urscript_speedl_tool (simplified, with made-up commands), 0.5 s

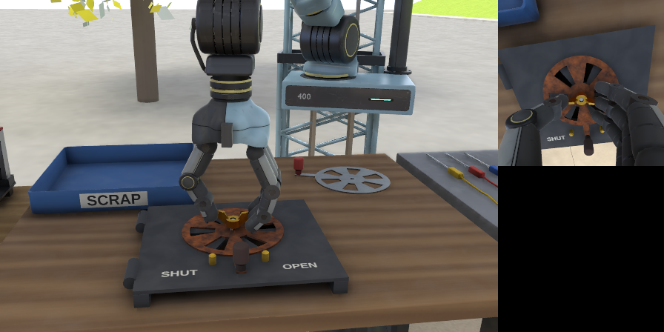R -25 310 676, 0 100 0, 100 0 -7, 46, tips 0 -34 175, 30 32 178, 0 35 178, -30 32 178. Base. Camera 372, 0 33 94, 100 0 0

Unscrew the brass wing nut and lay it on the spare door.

speedl(in_tool([0.000, 0.002, -0.031, 0.00, 0.00, 0.02]), a=5)
rq_move(205)
set_thumb([0.000, 0.003, 0.001])
set_index([0.000, -0.008, 0.000])
set_middle([0.000, -0.006, 0.000])
set_ring([0.000, -0.008, 0.000])
set_base([0.000, 0.000, 0.000])
